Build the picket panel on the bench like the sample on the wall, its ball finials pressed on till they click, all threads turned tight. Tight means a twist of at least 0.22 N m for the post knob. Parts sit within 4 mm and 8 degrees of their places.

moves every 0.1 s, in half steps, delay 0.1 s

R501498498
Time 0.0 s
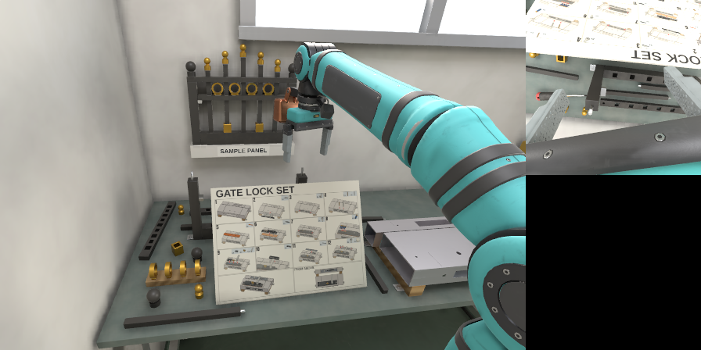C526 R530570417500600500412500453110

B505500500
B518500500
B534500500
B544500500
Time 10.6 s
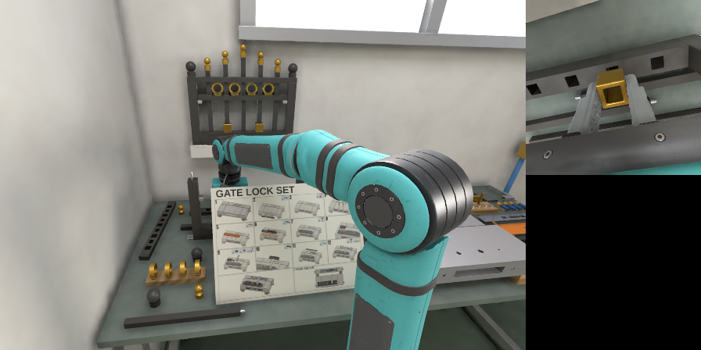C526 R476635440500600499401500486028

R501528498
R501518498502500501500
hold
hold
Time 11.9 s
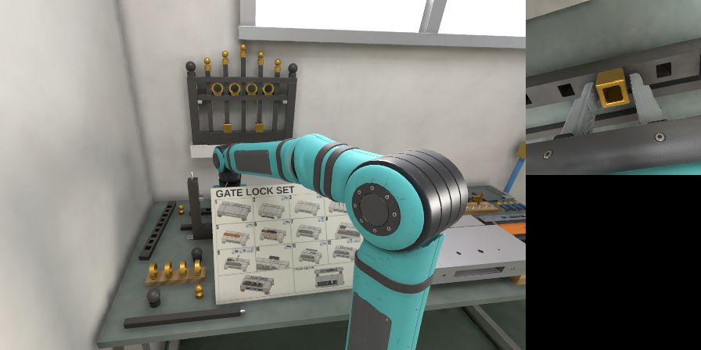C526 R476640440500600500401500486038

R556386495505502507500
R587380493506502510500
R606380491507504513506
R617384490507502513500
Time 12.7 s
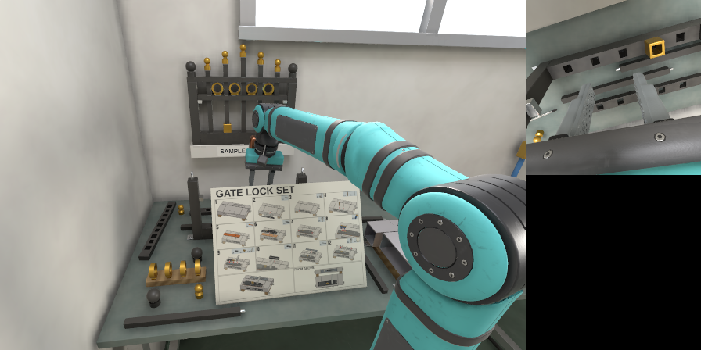C526 R502606438488599506401489488045

R651452490501500521500
R656488494499498520500
R656522499499496520500
R655546505498496517500
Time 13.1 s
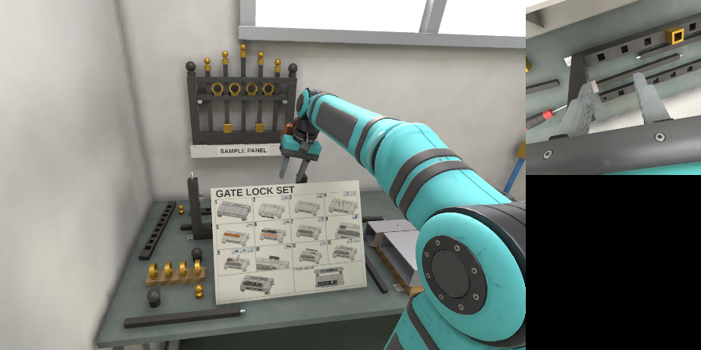C526 R526596437477597507403478488045

R653558508498498513500
R651568512497498510500
R647576516499500506500
R637594518499500506500
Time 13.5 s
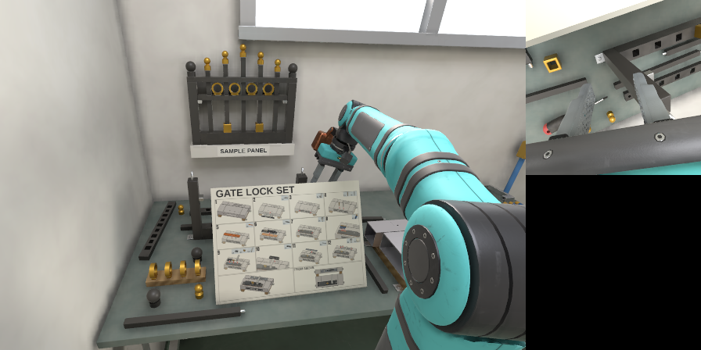C526 R550604438468595506406469487045

R620610521502500505500
R585628519
R550638516501500503500
R514626512501500503500
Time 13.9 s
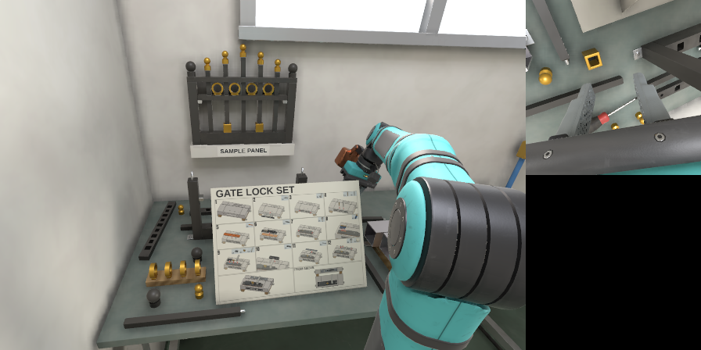C526 R571620441464593506407465487045

R494604508
R487564503
hold
hold
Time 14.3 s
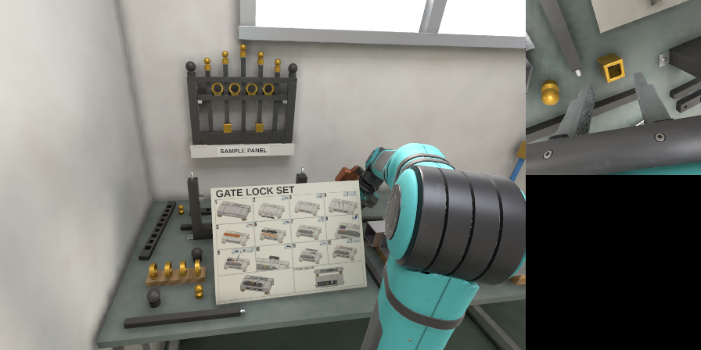C526 R572639443463593506408464487045

hold
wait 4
R496498498
hold
hold
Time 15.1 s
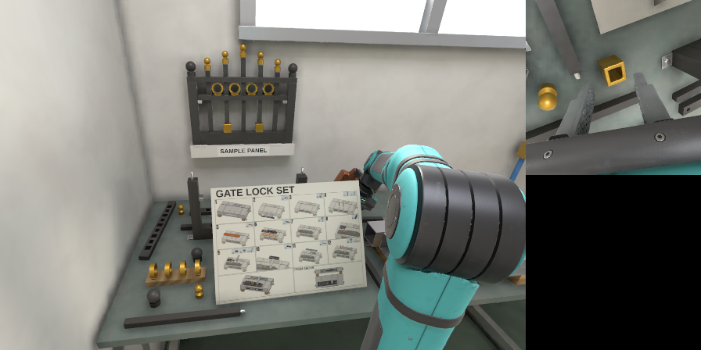C526 R571640443463593507408464487045

hold
hold
R491520500
R484542501
R479556503500498500500
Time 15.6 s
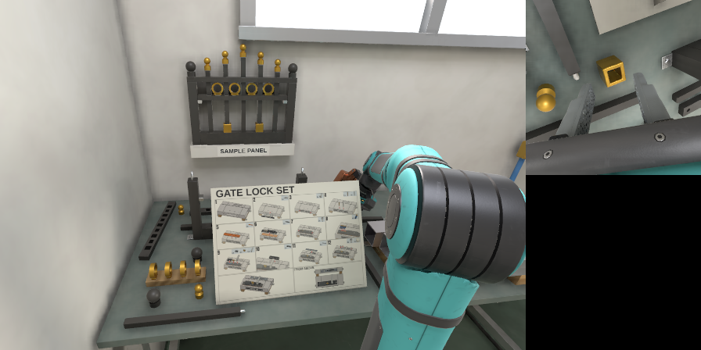C526 R571641444463593507408464487045

R479552503
R484538501
R487528498
R492516498
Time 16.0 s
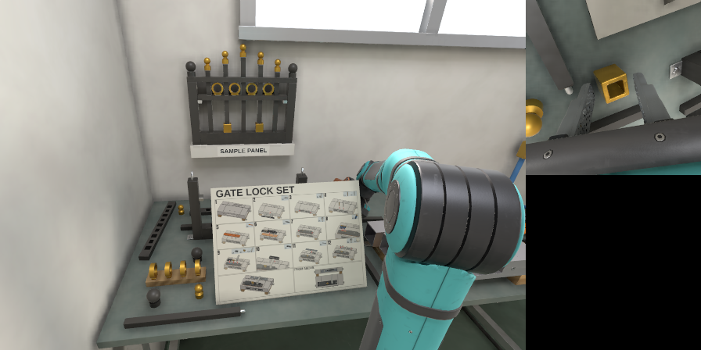C526 R568650444463593506408464486045

hold
hold
hold
R499498497500500500460
R499498497500500500460
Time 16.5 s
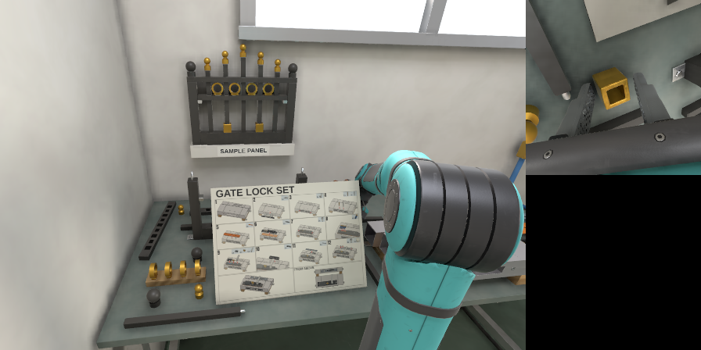C526 R567652444463593506408464486045

R499498497500500500460
hold
R498502499
hold
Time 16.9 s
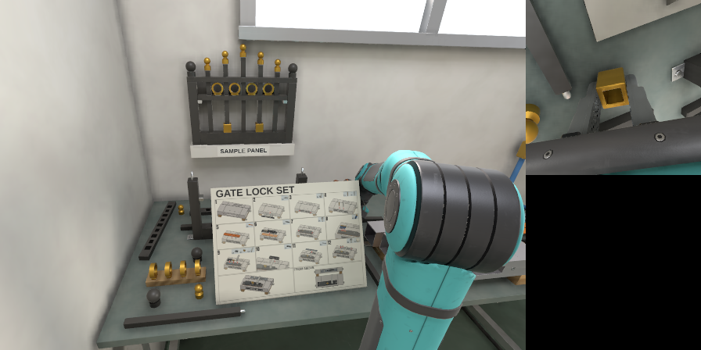C526 R567651444463593506408464486028

R498496499
R498484499
R498468499
R499454497
R499454497
hold
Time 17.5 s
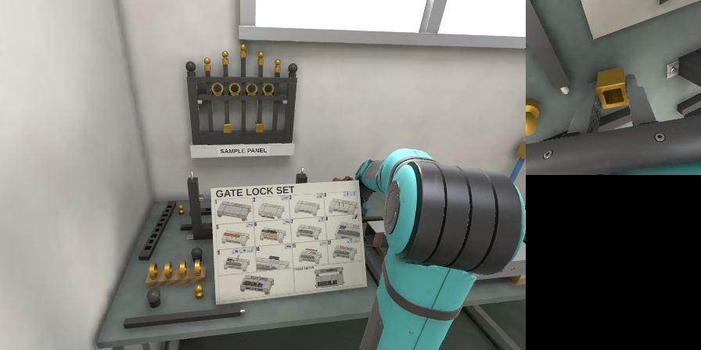C526 R567648444463593506408464486028

R499484497
hold
hold
hold
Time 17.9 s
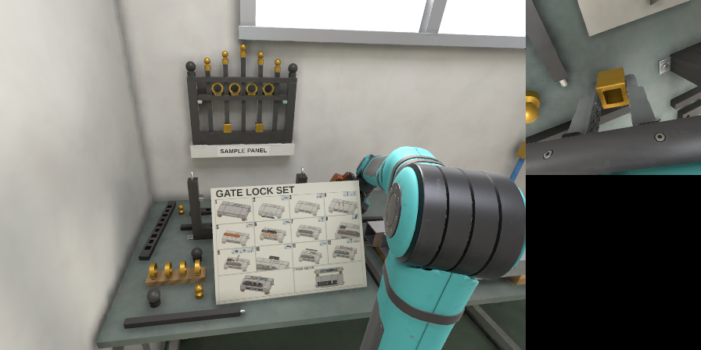C526 R567644444463593506408464486028

R504468500498498499500
R511434505496496498500
R515390514492492494500
R515362523487490491500
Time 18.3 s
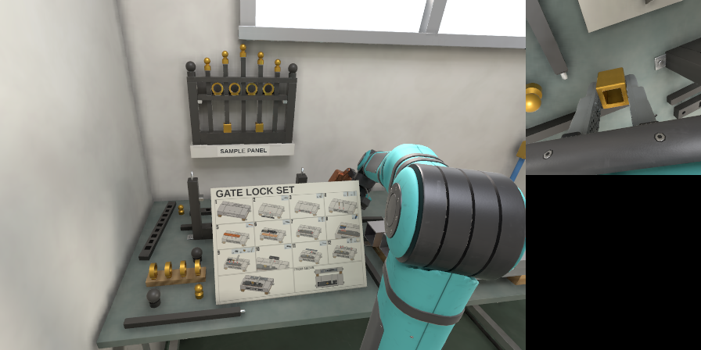C526 R568639445464593505408465485028

R498344530481492488500
R478340534480496486500
R448344532481502484500
R420352529484508483500
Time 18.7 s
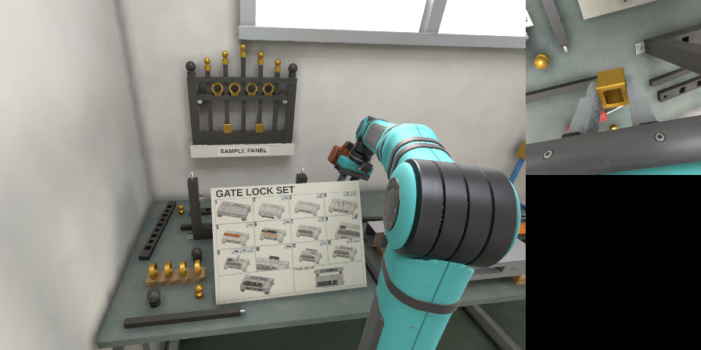C526 R567615450470595494406470485028

R394366522486512484500
R376382518490516484500
R359402511493516483500
R349426506497516483500
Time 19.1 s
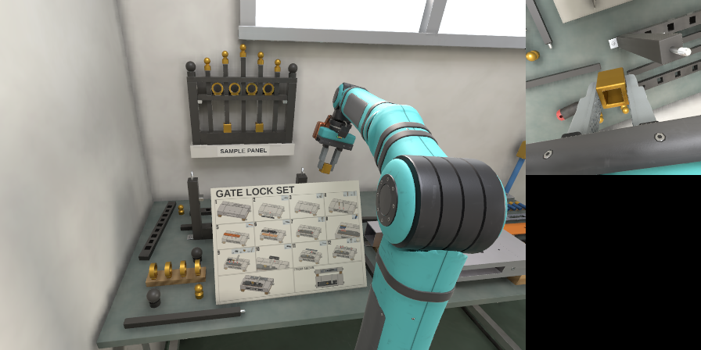C526 R551594454479597489403478493028

R344466497504514484500
R347508487508510484500
R363560477514504485500
R383600470518496487500
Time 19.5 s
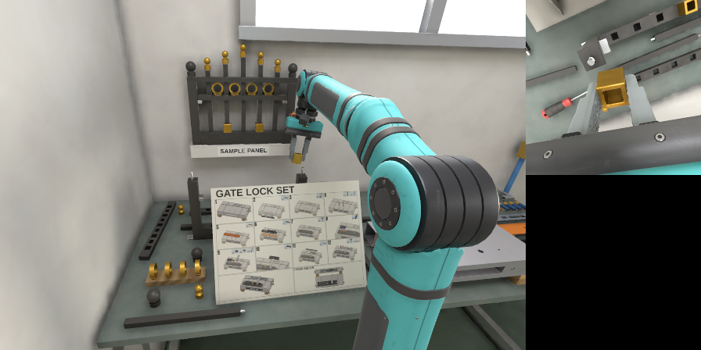C526 R526589454488599492401488500028

R406632463522490489500
R426648460521488490500
R444656460520486492500
R456652462519484494500
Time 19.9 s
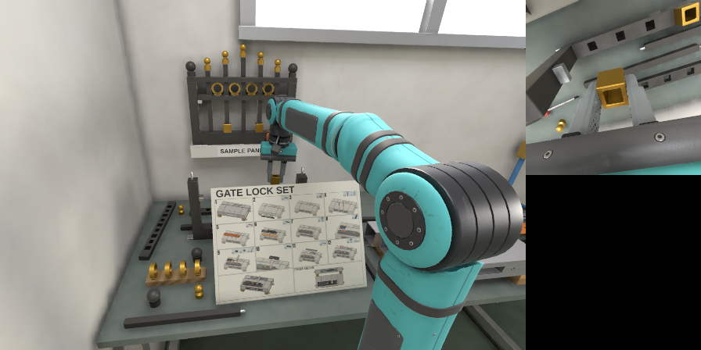C526 R511609449496600502400496495028

R469634468516486495500
R480606474513488496500
R489566483
hold
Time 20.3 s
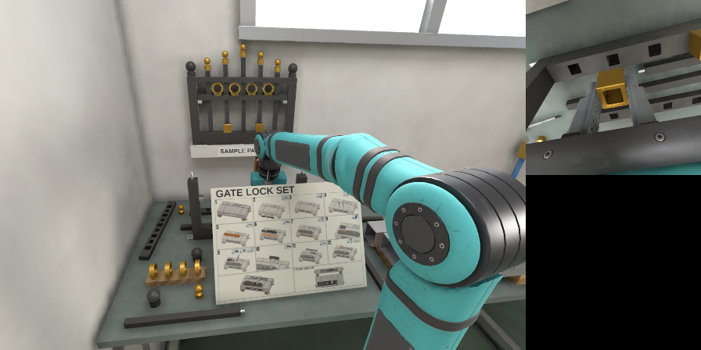C526 R506630444499599510401500487028

hold
R501500498
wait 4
R503498499
hold
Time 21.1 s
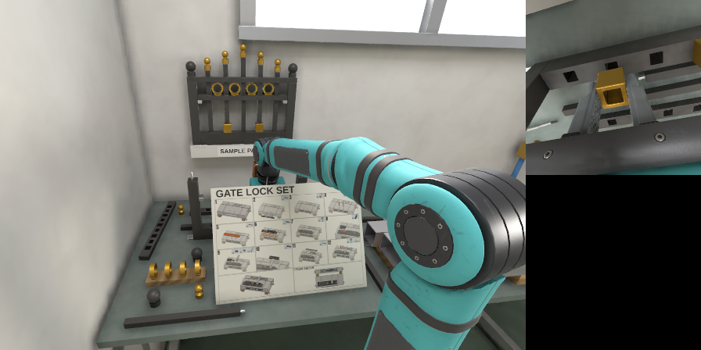C526 R505633444499599511401500486028

hold
hold
R501514498
R501528498
R501538498
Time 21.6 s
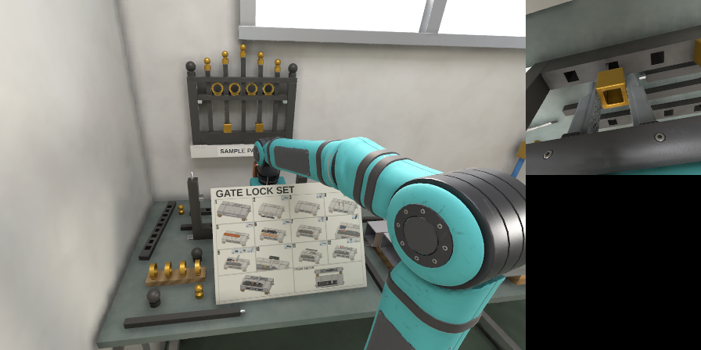C526 R506633444499599511401500486028

R499536497
R499526497
R501516498
R501508498
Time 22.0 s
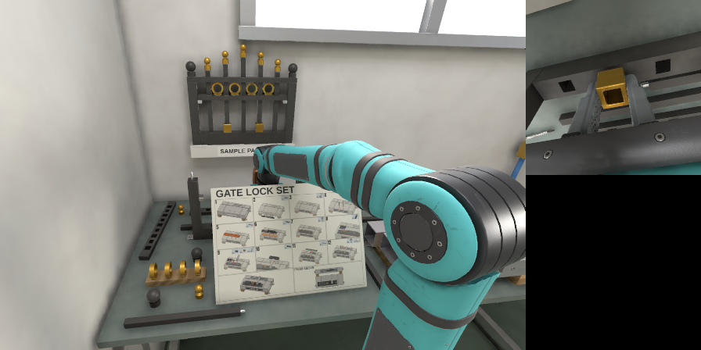C526 R505640444499599511401500486028

hold
hold
hold
R501498498500500500510
hold
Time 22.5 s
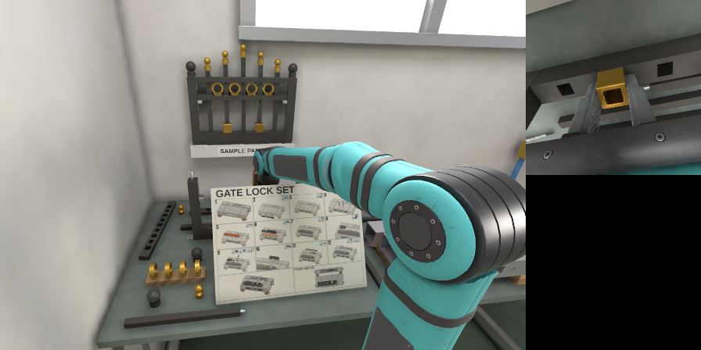C526 R505641444499599511401500486028

hold
hold
R500482496
R501452494
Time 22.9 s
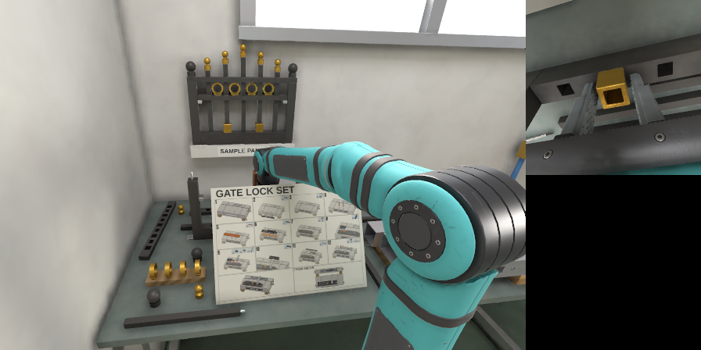C526 R506641444499599511401500486038

R488420494497500501500
R462396499495502504500
R424392508494502508500
R385400518495502511500
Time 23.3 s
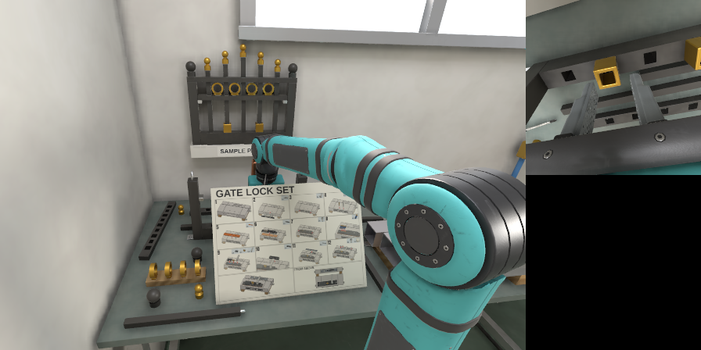C526 R503629443497599510401499487038

R359416522495500513503
R341432522496496512500
R333446518494492508500
R328458511491488504500
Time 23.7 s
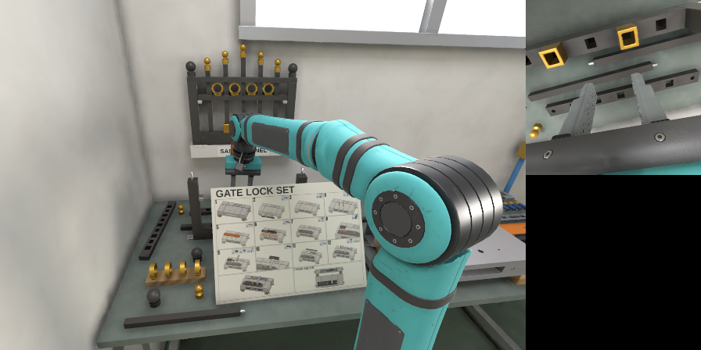C526 R480615447492599507401493486041

R327468500487482498500
R329480487486478493500
R331500479484478487500
R334524474480482486500
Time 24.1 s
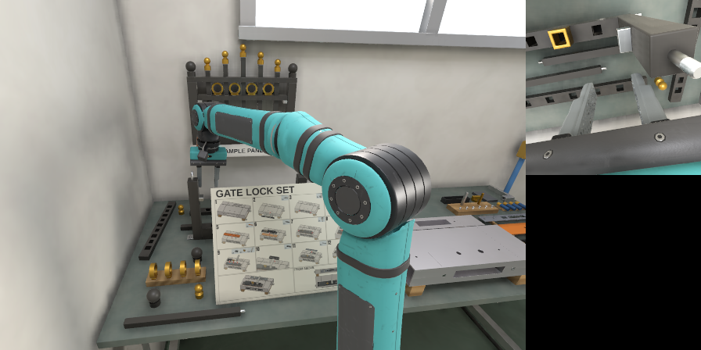C526 R453610447493600500403493477041

R345554479479492485500
R358584488480504487500
R374608501485520490500
R390620513489532495500
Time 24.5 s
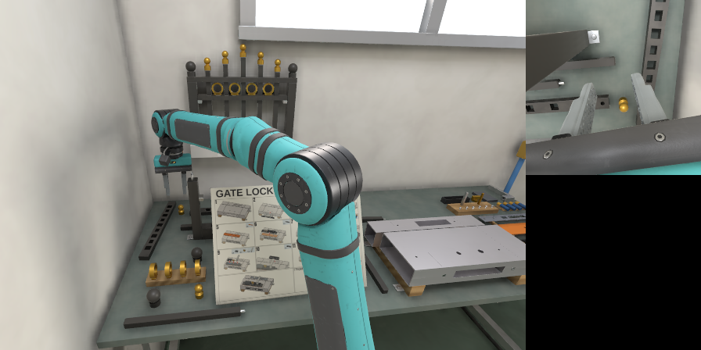C526 R427619445502599489403499474041

R411616520492536498500
R433600522494536499500
R456572516496528500500
R478540509
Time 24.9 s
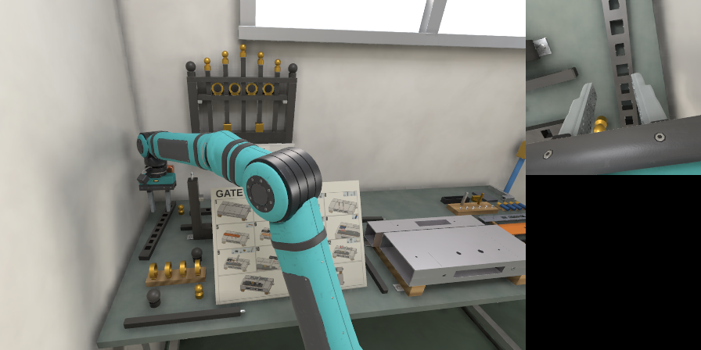C526 R413638448502599484400500493041

hold
hold
hold
hold
hold
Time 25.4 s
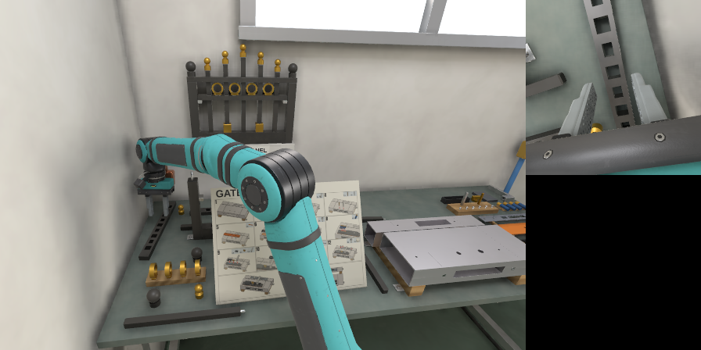C526 R411642449501599483400500498041

hold
R504496502
hold
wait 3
R503522495
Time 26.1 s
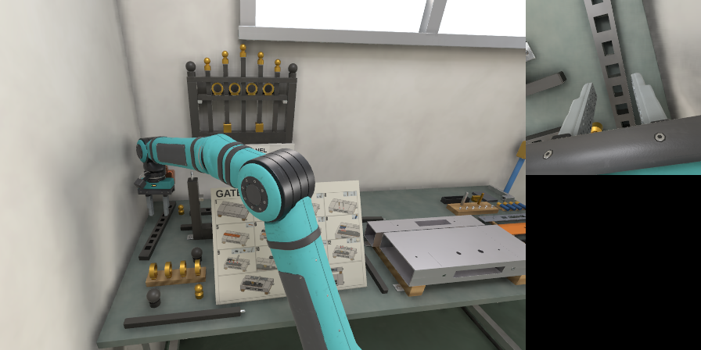C526 R411642449501599483400500498041

R503544490
R502560487
R502556487499500502500
R502542492
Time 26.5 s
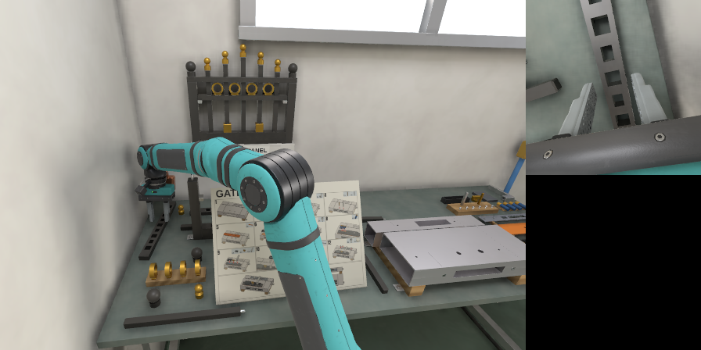C526 R411649448501599483400500498041

R504528493
R502514496
R502506496
hold
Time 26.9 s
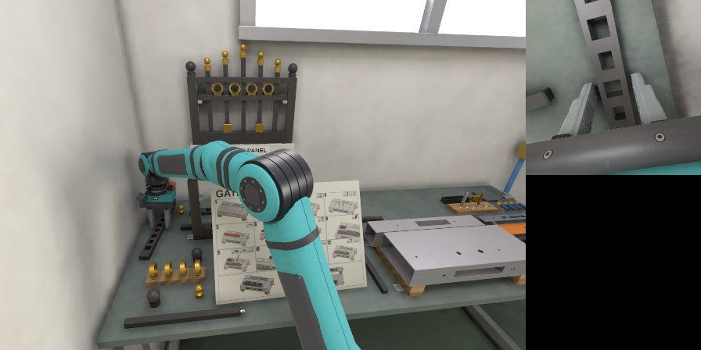C526 R411654447500599483400500498041

R503500499500500500460
R503498499
hold
hold
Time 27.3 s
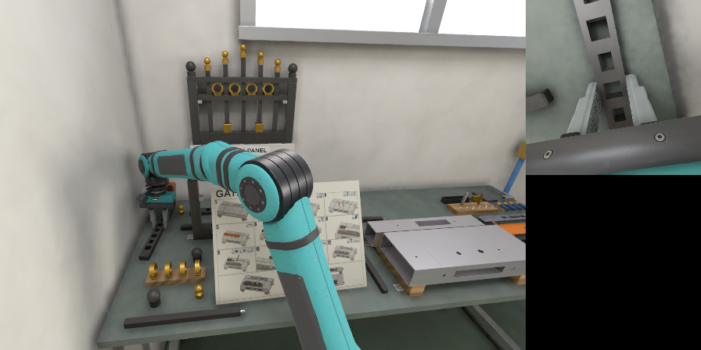C526 R411654447500599483400500498030

R503496499
R503486499
R503474499
R503458499
R503450499
R502458501
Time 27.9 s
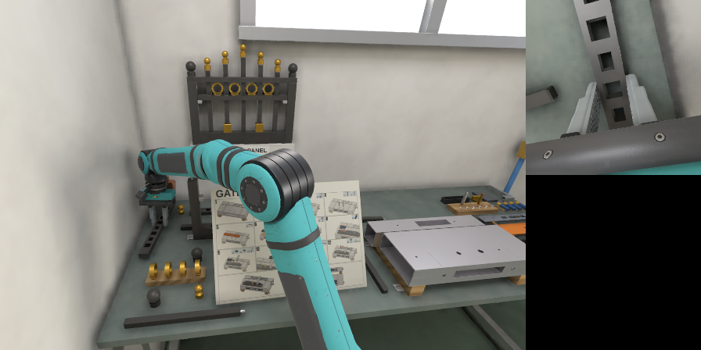C526 R411651447500598483400500498030

hold
R503488499
hold
hold
hold
